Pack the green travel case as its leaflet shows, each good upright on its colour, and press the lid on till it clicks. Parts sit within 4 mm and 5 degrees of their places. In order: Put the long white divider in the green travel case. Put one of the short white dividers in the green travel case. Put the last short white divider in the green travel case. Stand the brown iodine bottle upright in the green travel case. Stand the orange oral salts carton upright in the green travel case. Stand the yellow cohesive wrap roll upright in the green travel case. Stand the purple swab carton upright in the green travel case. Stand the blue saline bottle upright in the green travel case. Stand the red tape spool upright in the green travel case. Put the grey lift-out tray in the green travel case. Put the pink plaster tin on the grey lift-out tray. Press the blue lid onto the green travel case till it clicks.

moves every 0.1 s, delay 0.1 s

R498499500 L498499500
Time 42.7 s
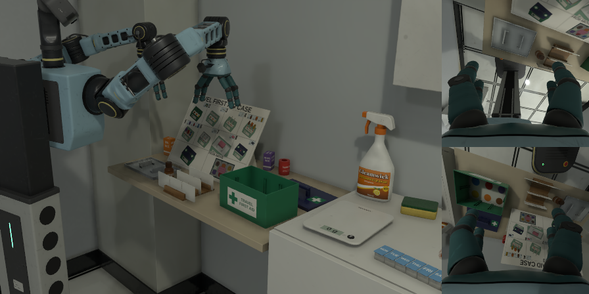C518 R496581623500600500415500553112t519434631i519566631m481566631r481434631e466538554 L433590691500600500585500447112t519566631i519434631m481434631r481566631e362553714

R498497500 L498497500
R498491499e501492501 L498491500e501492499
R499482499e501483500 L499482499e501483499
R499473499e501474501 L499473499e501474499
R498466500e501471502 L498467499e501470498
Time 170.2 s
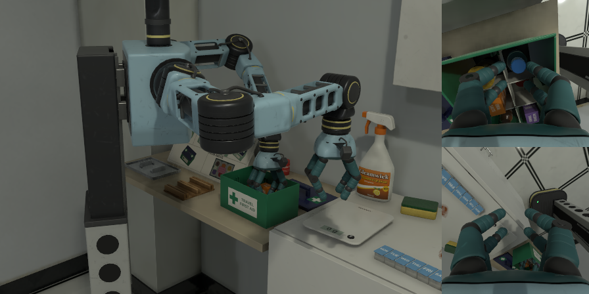C518 R560603497500600499400500494029t519477631i519523631m481523631r481477631e501551448 L534646591496598483411489456030t518523631i519477631m481477631r481523631e512545657

L499499502e505461457
L500499502e502475469
Le501489483
hold
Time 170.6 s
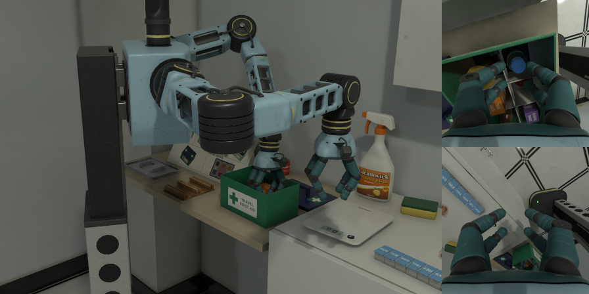C518 R560603497500600500400500494029t519477631i519523631m481523631r481477631e501551448 L534646592496598483411489456030t518523631i519477631m481477631r481523631e515531643

hold
hold
hold
L498487501500500499500e496496510
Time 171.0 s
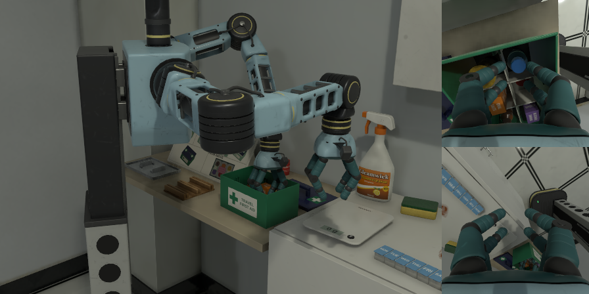C518 R560603497500600500400500494029t519477631i519523631m481523631r481477631e501551448 L535646592496598483411489456030t518523631i519477631m481477631r481523631e515530642

L497474502500499499500e492492521
L496462505500495499500e486488532
L494459511500490500500t500499500e482489539
L493467520501478501500e480495543
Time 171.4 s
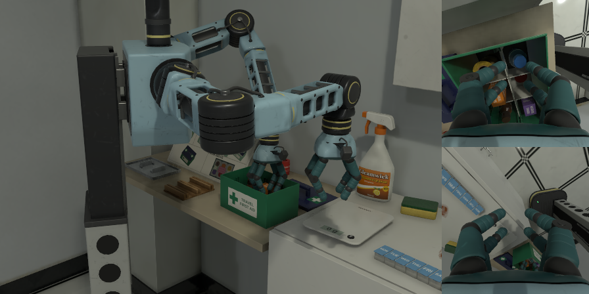C518 R560603497500600500400500494029t519477631i519523631m481523631r481477631e501551448 L534639592497598483411489455030t518523631i519477631m481477631r481523631e512528647

L493478529502466503500e479503546
L494490537503457505500e478514549
L495497542503453506500t500506500i500494500m500494500r500506500e476524550
L496500546503451506500t500508500i500492500m500493500r500507500e471533552
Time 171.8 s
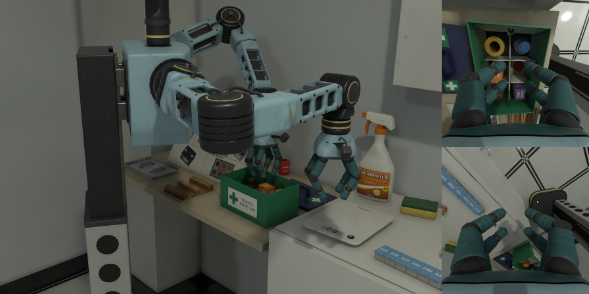C518 R560603497500600500400500494029t519477631i519523631m481523631r481477631e501551448 L532630600500599484431488429029t518523631i519477631m481477631r481523631e505527662

L498501547503451506500i500493500m500493500e467538550
L503500546503451505500r500504500e469532539
L508500543503451505500
L515499538503451504500
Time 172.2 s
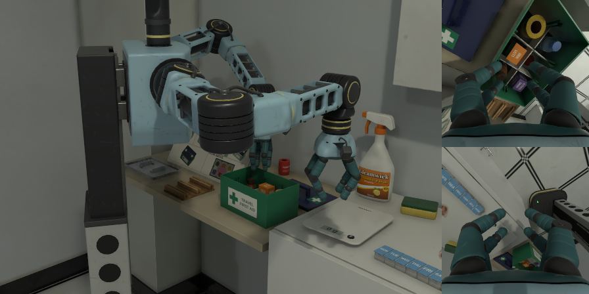C518 R560603497500600500400500494029t519477631i519523631m481523631r481477631e501551447 L532630615501599487481487403044t518530631i519470631m481470631r481529631e494538679

L521498534502451503500
L525497531502451502500
L527497530502451502500e497508504
L526497530501451502500
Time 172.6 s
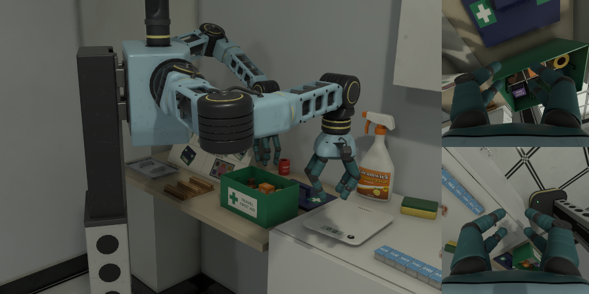C518 R560603497500600500400500494029t519477631i519523631m481523631r481477631e501551448 L538630628504599491538490408044t518530631i519470631m481470631r481530631e489541683

L526498530501451501500
L524501530500451500500
L523503529500452500500
L520506529499452499500
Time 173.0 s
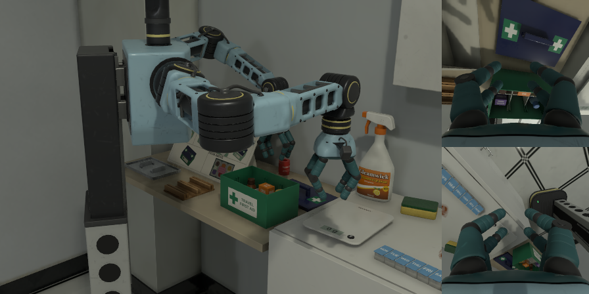C518 R560603497500600500400500494029t519477631i519523631m481523631r481477631e501550447 L547629638506600494582492444044t518530631i519470631m481470631r481530631e489543684

L519509530499451499500
L518511531498451498500e502504499
L517513531498451498500
L516514531497452497500
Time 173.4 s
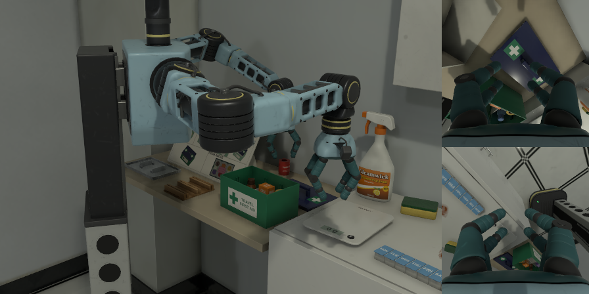C518 R560603497500600500400500494029t519477631i519523631m481523631r481477631e501550447 L554632648509600497600491497044t518530631i519470631m481470631r481530631e489545684

L515514530497452497500
L512513530497451497500
L510512529497451498500
L507510528496451499500
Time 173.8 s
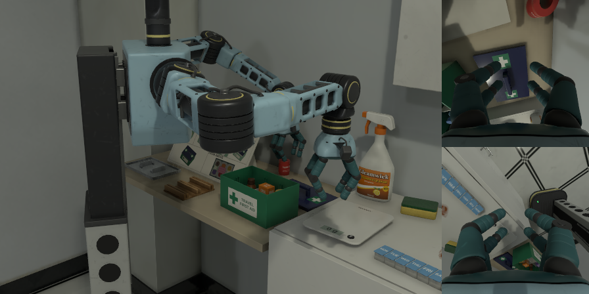C518 R560603497500600500400500494029t519477631i519523631m481523631r481477631e501551447 L560637658512599499585490551044t518530631i519470631m481470631r481530631e489547684

L504510527496452499500e501504499
L501508527497452499500
L499507527498452499500e499507502
L497506528498451499500e496509502
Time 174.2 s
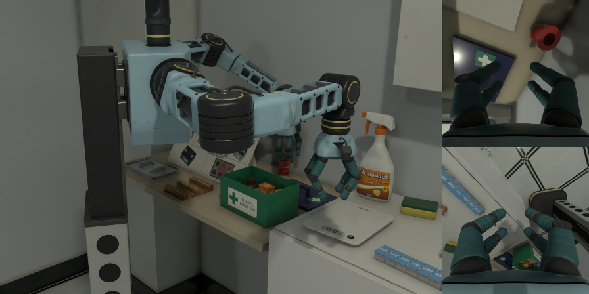C518 R560603497500600500400500494029t519477631i519523631m481523631r481477631e501551447 L562641668513599502544493590044t518530631i519470631m481470631r481530631e489549684

L496505530498451498500
L494504532498451496500
L493504534498453494500
L493504529497458494500
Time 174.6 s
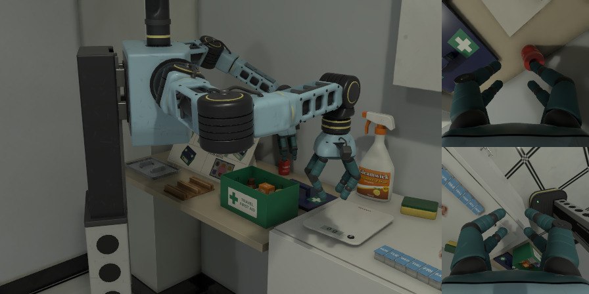C518 R560603497500600500400500494029t519477631i519523631m481523631r481477631e501551447 L561643678512599507488495599044t518530631i519470631m481470631r481530631e487552685

L495504523497466495500
L496502514497478497500
hold
hold
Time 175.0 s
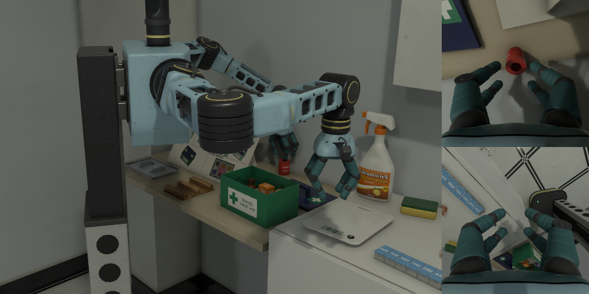C518 R560602497500600499400500494029t519477631i519523631m481523631r481477631e501551447 L559644686515598509447500585044t518530631i519470631m481470631r481530631e484553687

hold
hold
hold
L500508499
L500516499501500500500
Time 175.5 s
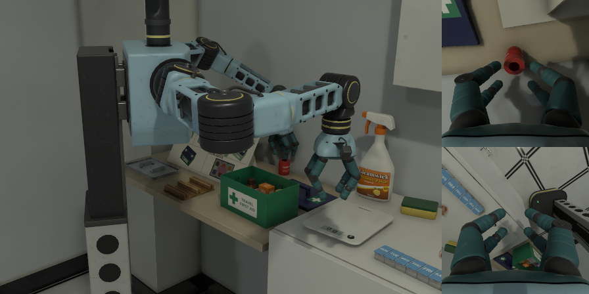C518 R560603497500600499400500494029t519477631i519523631m481523631r481477631e501551447 L559644687515598509445500584044t518530631i519470631m481470631r481530631e484553687

L500523499
L500522499
L499515499
L499507500
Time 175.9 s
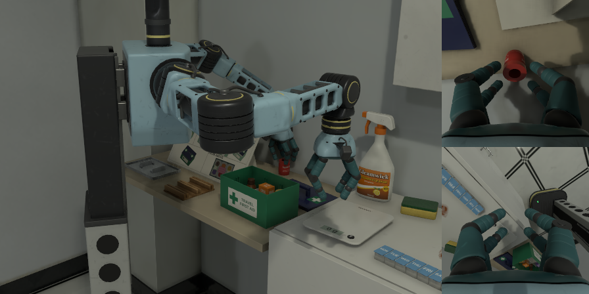C518 R560603497500600499400500494029t519477631i519523631m481523631r481477631e501551447 L559650687514598510445500584044t518530631i519470631m481470631r481530631e486556686

hold
hold
hold
L499499499500501500500t500488500i500512500m500512500r500488500
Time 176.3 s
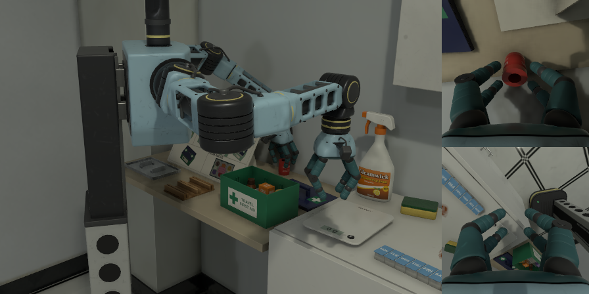C518 R560602497500600499400500494029t519477631i519523631m481523631r481477631e501551447 L559652687515598510445500584044t518530631i519470631m481470631r481530631e487557685

hold
Lt500488500i500512500m500512500r500488500
Lt500498499i500504499m500504499r500497499
Lt500494498i500510497m500510497r500491497
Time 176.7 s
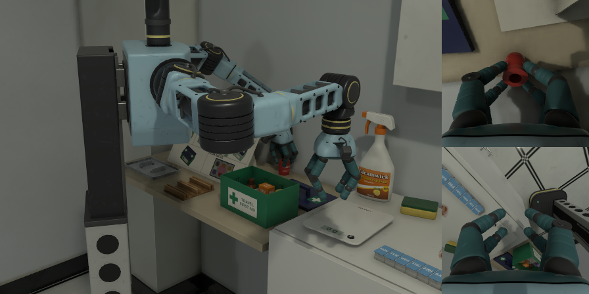C518 R560603497500600499400500494029t519477631i519523631m481523631r481477631e501551447 L559652686515598510446500584024t518520631i519480632m481479631r481520631e487557685

Lt500489496i500518493m500518493r500483493
Lt500486495i500522491m500522491r500478491
hold
Lm500519492r500480492
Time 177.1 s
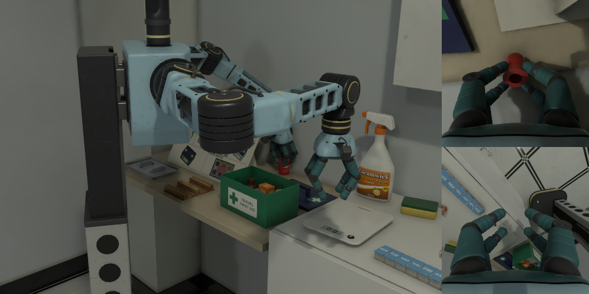C518 R560603497500600499400500494029t519477631i519523631m481523631r481477631e501551447 L559652686515598510446500584020t519518630i519482631m481482630r481518630e487557685

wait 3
L500496496499500501500
L502493491498500502500
L506493484497500503500
L509495479496499504500
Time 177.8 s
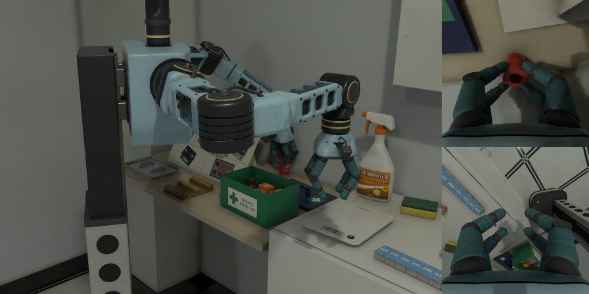C518 R560602497500600499400500494029t519477631i519523631m481523631r481477631e501551447 L560651685513599509446500584019t519518630i519482631m481482630r481518630e487556685

L510498476495499504500
L510499477496499504500
L506502484497500503500
L503505491
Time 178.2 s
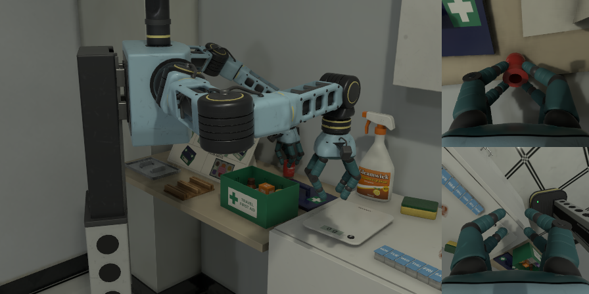C518 R560603497500600499400500494029t519477631i519523631m481523631r481477631e501551447 L564651677508600504445501583019t519518630i519482631m481482630r481518630e492557682

hold
hold
L499500500
hold
hold
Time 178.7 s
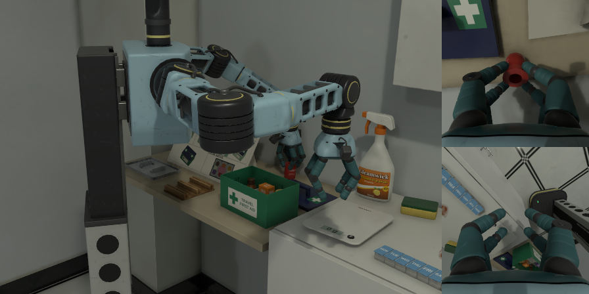C518 R560603497500600499400500494029t519477631i519523631m481523631r481477631e501551447 L564652676508600503445502584019t519518630i519482631m481482630r481518630e494559680

Lt500494498i500510496m500510496r500490496
Lt500501500i500501500m500501500r500501500
Lt500502500i500498500m500498500r500502500
Lt500504500i500496500m500496500r500504500
Lt500509500i500489500m500490500r500509500
Lt500511500i500488500m500488500r500511500
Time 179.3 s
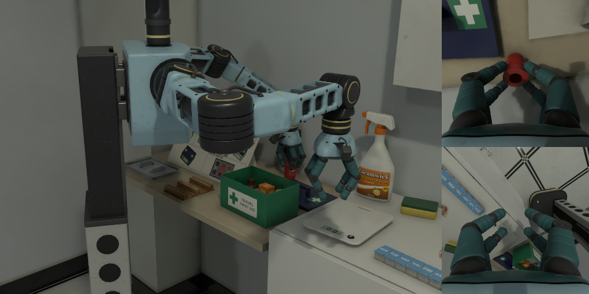C518 R560603497500600499400500494029t519477631i519523631m481523631r481477631e501551447 L564652676508600503445502584026t519521630i519479631m481479631r481521630e494559680

Lt500508501i500491500m500491500r500508501
Lt500503501i500497500m500496500
Lr500501500
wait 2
L499499501498498504500
